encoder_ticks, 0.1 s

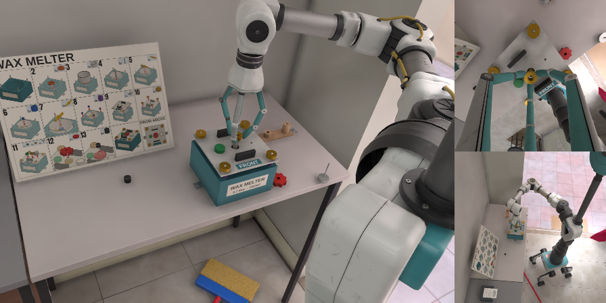R joints 91 65 -84 110 -90 94 47, 456 -271 151, 0 -1 -100, -100 4 0, 24, tips 0 -17 199, 16 10 199, -16 9 199. Torso joints 317. Base. Camera 0 390 753, 45 -63 -64, -74 -66 13
3086,2792,1089,3304,1024,3121,2584,24,0,-17,199,16,10,199,-16,9,199,317,0,0,2048

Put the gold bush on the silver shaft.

3079,2793,1086,3305,1018,3112,2584,9,0,-1,194,-4,-3,191,5,-3,191,317,0,0,2048
